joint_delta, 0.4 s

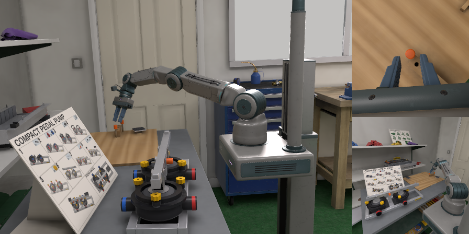R joints 39 70 -19 32 48 84 -100, 657 -417 968, 34 36 -87, 72 -69 0, 31. Torso joints 545. Base. Camera 466 1494 1399, -6 -97 -22, -100 7 -4

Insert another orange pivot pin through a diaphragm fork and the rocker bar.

R486514507517501466494500 B500500500
